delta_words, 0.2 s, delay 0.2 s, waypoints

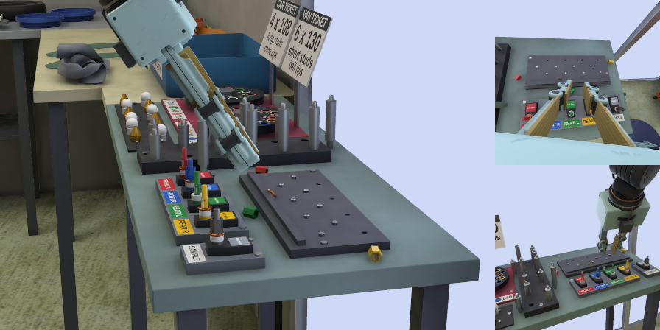R -11 305 1068, 55 84 -3, 1 -5 -100, 32. Camera 1208, 0 29 96, 100 0 0

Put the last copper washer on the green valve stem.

R right 47 down 26 away 52 tipaway 1 ccw 9 tipleft 11 close 1
